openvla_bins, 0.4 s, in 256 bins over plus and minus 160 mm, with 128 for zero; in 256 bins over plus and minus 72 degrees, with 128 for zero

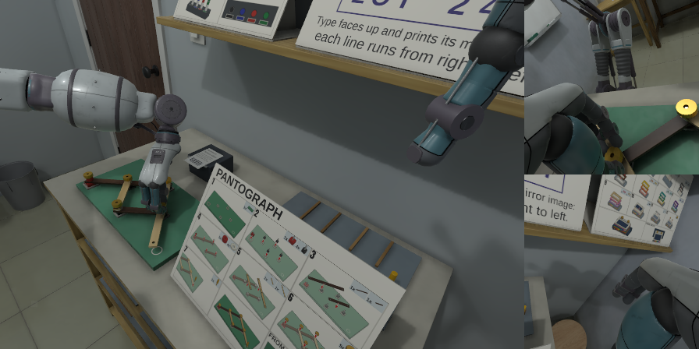R 187 -21 198, -5 82 57, 100 0 9, 119, tips 21 -14 152, 30 130 154, 6 130 155. L -284 79 795, -4 81 58, 7 -58 81, 16, tips 22 -39 153, 34 -76 154, 9 -76 154. Base. Camera 609, 6 -81 -58

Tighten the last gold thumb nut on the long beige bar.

128 128 128 128 128 128 255 128 128 128 128 128 128 128 128 128 129 128 128 125 162 152 3 128 128 128 128 128 128 128 128 128 128 128 128
